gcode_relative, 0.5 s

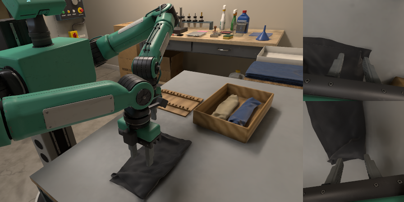R 582 -148 106, 0 -1 -100, 99 -14 0, 47. L 503 40 96, 0 0 -100, 10 99 0, 43. Base. Camera 830 -488 514, -45 76 -48, 87 48 -6

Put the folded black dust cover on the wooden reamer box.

T1 G91 G1 X17.4 Y13.8 Z-4.6 A-0.2 B-0.5 C-19.6 S47.0
T2 G91 G1 X-2.5 Y-18.8 Z-7.1 A0.1 B0.1 C0.5 S42.9
